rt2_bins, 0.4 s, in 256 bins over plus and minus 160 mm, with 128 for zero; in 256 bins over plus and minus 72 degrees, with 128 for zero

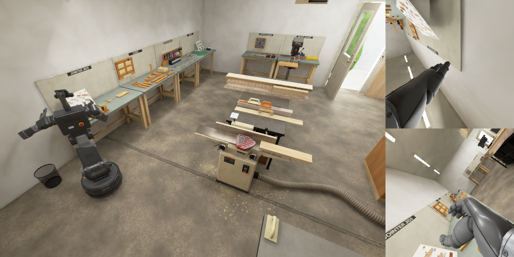R 588 -214 1117, 98 -7 16, -10 -98 15, 57, tips 15 11 124, 21 83 126, 4 83 125, -12 84 122, -28 86 109. L 587 368 1158, 41 33 85, -74 67 10, 29, tips 55 -104 74, 26 -143 97, 4 -153 102, -18 -145 98, -40 -122 85. Base. Camera -2132 -175 2289, 66 -45 -59, -57 -82 -1

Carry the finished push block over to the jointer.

0 96 137 84 140 141 108 102 128 128 128 128 128 128 128 128 128 128 128 128 128 128 128 116 67 110 150 123 109 176 128 128 128 128 128 128 128 128 128 128 128 128 128 128 128 128 128 128
